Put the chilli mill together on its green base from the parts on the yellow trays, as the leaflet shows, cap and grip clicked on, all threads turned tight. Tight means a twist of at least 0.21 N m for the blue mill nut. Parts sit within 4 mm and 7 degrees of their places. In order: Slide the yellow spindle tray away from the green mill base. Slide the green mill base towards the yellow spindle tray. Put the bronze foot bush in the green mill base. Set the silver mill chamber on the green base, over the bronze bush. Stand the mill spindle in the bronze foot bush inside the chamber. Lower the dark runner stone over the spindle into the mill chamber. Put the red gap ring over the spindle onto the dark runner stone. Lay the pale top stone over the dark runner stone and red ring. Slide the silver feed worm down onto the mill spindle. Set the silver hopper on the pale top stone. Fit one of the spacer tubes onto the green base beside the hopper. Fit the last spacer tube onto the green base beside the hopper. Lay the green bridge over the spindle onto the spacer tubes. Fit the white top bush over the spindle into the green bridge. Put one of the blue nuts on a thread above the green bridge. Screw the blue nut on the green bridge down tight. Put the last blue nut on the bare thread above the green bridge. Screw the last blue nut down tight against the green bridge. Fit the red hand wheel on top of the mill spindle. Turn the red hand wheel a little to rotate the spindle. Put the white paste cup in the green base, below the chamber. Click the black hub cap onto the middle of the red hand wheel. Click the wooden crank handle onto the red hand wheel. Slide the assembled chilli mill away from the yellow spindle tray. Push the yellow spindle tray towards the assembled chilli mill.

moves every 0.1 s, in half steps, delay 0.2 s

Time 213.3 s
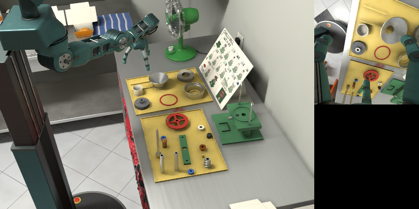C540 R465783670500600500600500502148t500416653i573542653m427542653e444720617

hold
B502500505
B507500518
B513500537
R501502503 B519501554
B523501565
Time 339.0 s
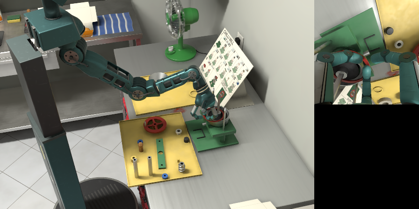C540 R543808581500600500422500563020t500482636i516509637m484509636e466771590

R504510501
R511508505
R515502507
R514500509
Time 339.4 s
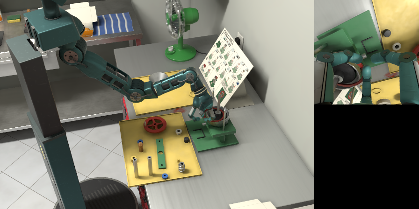C540 R543810580500600500422500563020t500482636i516509637m484509636e465771590

R514498509
R514500509
R516500509
R518500510
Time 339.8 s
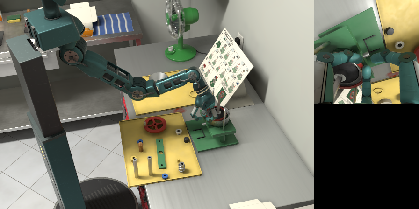C540 R545810582500600500422500563019t500482636i516509637m486508635e467769591

R519500508m498501501
R515500507m497502502
R511498505
R508488502m495503504
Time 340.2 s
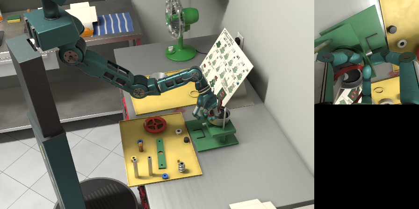C540 R547810583500600500422500562018t500482636i516509637m487507634e469767591

R504478501
R502482501m494503504
hold
hold
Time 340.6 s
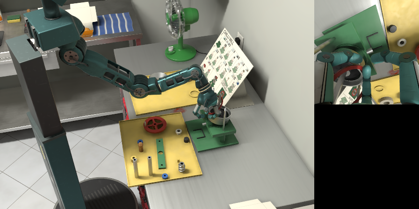C540 R547807583500600500422500563020t500482636i516509637m484509637e469767592

Rm497502501
hold
Rm498501500
hold
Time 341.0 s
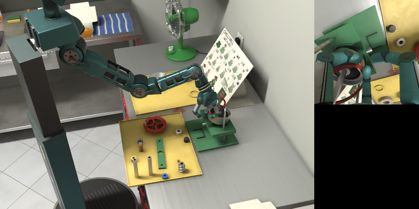C540 R547807583500600500422500563021t500482636i516509637m483510637e469766592

R500502500
R498504499m499501501
R496506499
R494506498
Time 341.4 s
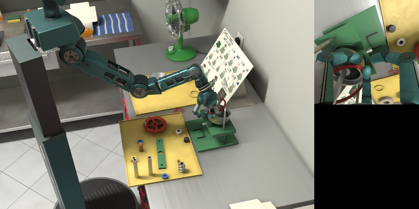C540 R547807583500600500422500563021t500482636i516509637m483510637e469767591

R495506496
R495508496m499500500
R496508499m499500500
R494508498m501499499
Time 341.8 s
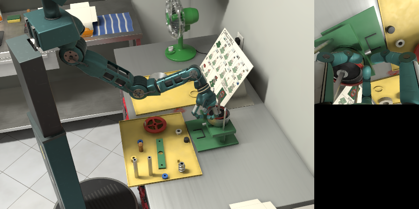C540 R546808582500600500422500563021t500482636i516509637m482510637e468768591

hold
hold
hold
hold
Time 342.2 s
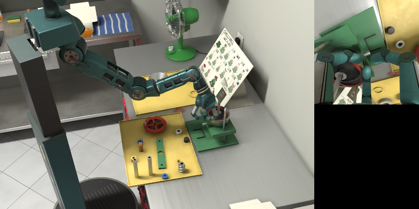C540 R545809582500600500422500563021t500482636i516509637m483510637e467769591

R500504492500486500500t500494500i505503500m496502500
R503508484500470500500t500493500i506503500m495503500
R500512479500462500500
R502512480500464500500
R501516484500470500500
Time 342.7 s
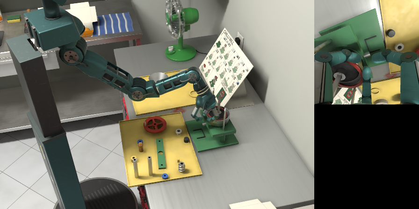C540 R545810580500600500414500552030t500476636i520512636m480512637e466771588

R501518490500478500500
R501524498500488500500
R501526503
R503522505
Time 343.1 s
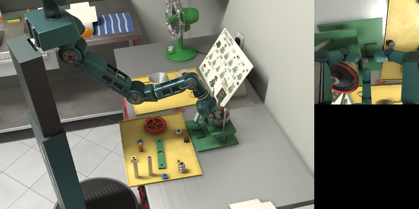C540 R546814577500600500406500534033t500475636i522512637m478512637e465772586

R504512508500500500500
R504504508
R502500507
R500500506
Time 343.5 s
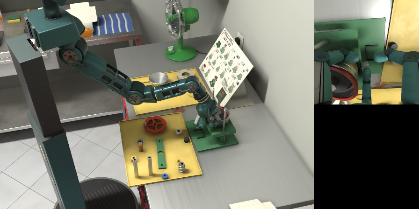C540 R546817578500600500406500533033t500475636i522513637m478512637e465772587

R500500506
R501500504
hold
R499498496
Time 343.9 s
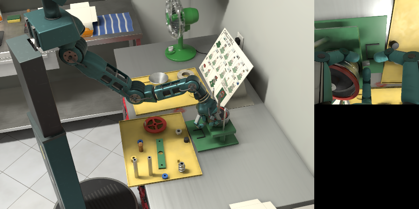C540 R546818579500600500406500534033t500475636i522513637m478512637e465772587

R497498491
R494498486
R495494488
R497480491
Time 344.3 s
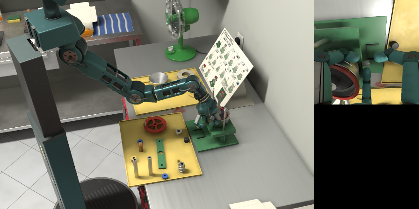C540 R546817578500600500406500533033t500475636i522513637m478512637e464772586

R498466493
R498460493
R498462493
R497476495
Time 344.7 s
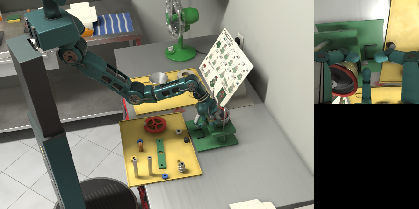C540 R545812576500600500406500533033t500475636i522513637m478512637e465772586

hold
hold
hold
R501484504500502500500
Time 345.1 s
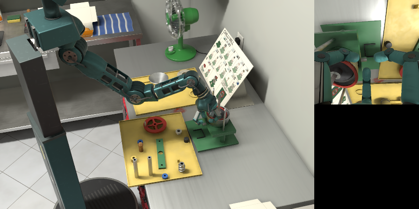C540 R545808575500600500406500534033t500475636i522513637m478512637e466771585

R502472507501506498500
R505470512502518494500
R506478514502528492500
R507482519503534490500
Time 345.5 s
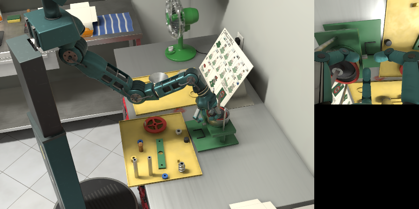C540 R545804577502600501408501539033t500475636i522513637m478512637e466770586

R506484521502536488500
R506484521501536490500
R506484521503534490500
R508482521503534490500
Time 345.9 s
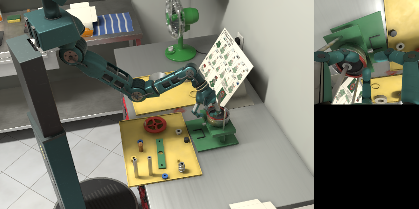C540 R547801581509600501421507560033t500475636i522513637m478512637e467770590

R506484521503536490500
R506484521503536490500
R506484521501534490500
R506486521501534490500
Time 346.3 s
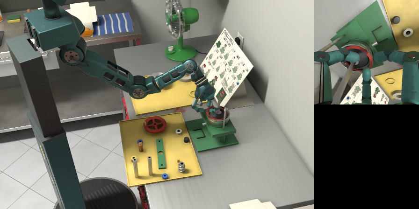C540 R549797585517599500439510579033t500475636i522513637m478512637e468768594

R504488520503534490500
R505492518503534490500
R505494518503534490500
R503496516503536490500
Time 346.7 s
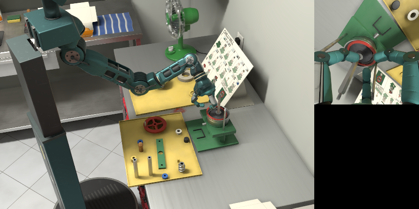C540 R550795589523597497461513591033t500475636i522513637m478512637e469766598

R502502515503534490500
R503518516502522494500
R503534516
R503544509
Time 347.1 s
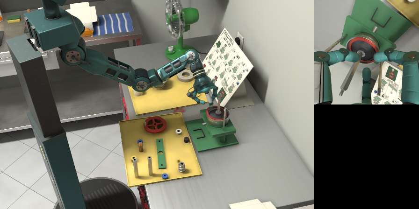C540 R551796592528596493482513598033t500475636i522513637m478512637e470764602

R501546504
R500542500
R500534500
R504524499
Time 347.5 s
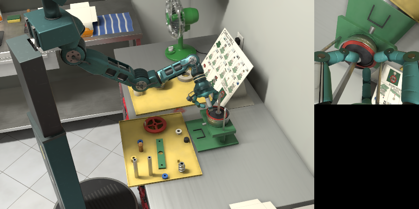C540 R551805593528596493483513598033t500475636i522513637m478512637e469766602

R507514498
R511506497
R512502495
R514498496
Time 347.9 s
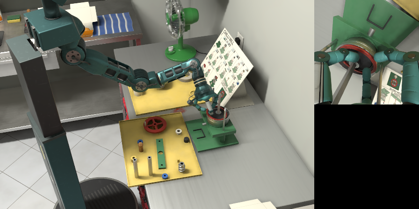C540 R552808593528596493483513598033t500475636i522513637m478512637e469765602

R511498497
hold
hold
R498492499
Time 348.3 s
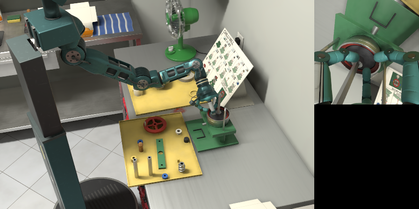C540 R555808592528596493483512598033t500475636i522513637m478512637e471763602

R496486501
R493482502
R491484501
R495490503
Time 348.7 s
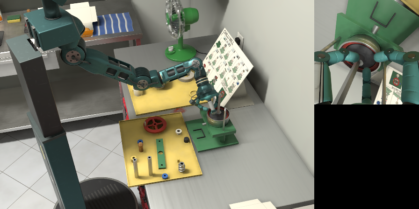C540 R554806592528596493483512598033t500475636i522513637m478512637e471763602

R497496501
hold
hold
R500490500
R500482500
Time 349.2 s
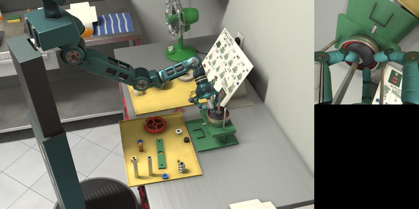C540 R553804593528596493483513598033t500475636i522513637m478512637e470764602

R500484500
hold
hold
hold
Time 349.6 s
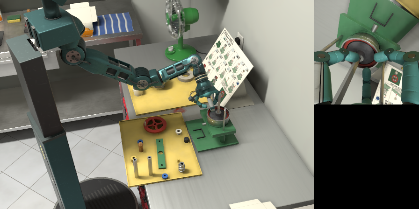C540 R553802593528596493483512598033t500475636i522513637m478512637e471763602

Rt500498502i502501502m498501502
Rt500486511i513507511m487507511
Rt500465517i531518517m469518517
Rt500452514i542524514m458524514
Rt500457505i538522505m462522505
Rt500474499m476514499
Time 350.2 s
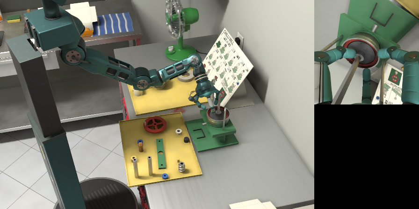C540 R553802593528596493483513598080t500451651i542524652m458524652e471763602

Rt500489498i510506498
hold
hold
R500482500
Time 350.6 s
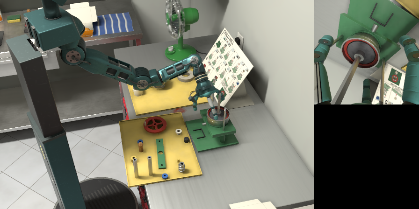C540 R553802593528596493483513598148t500416653i572542653m427542653e471763602

R500460500
R500436500
R500424500t500503500i498499500m503498500
R500416500t500509500i493496500m508496500
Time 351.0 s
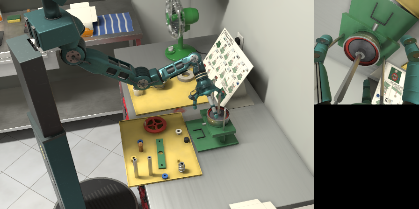C540 R553797593528596493483512598148t500416653i573542653m426542653e472762602

R500420500t500512500i491495500m510494500
R500434500t500510500i491495499m509495499
R500452500t500507500i493496499m507496499
R500474500t500505499i497498499m503498499
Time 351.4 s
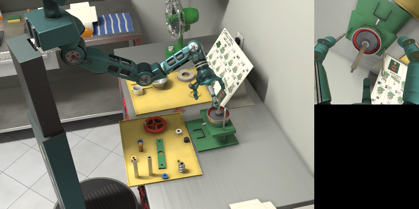C540 R553780593528596493483513598132t500426653i565537653m436537653e476755603

Rt500498500i499499500m501499500
Rt500499501i493496501m507496501
Rt500499500i499499500m501500500
Rt500502500i497498500m503498500 B499500500
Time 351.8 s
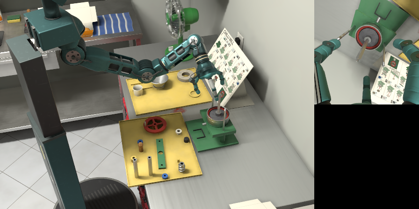C540 R553776593528596493483513598122t500430653i560534652m441534652e477754603

Rt500502499i503501499m497501499 B492500500
Ri502501500m498501500 B480500500
B465500500
R491492495501500498500 B452500500
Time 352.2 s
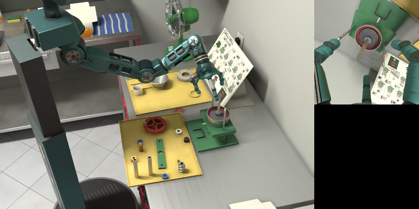C540 R552776592528596493483513598117t500432653i557533652m443533652e474754601

B442500500
B437500500
B437500501
B440500501
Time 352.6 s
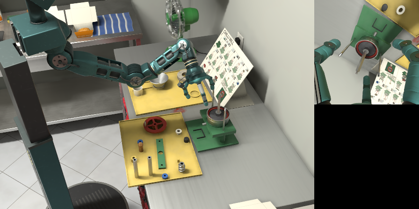C540 R535776581528596493483513598119t500432652i559534653m441534653e455754589

B448500501
B459500500
B473500500
B488500501
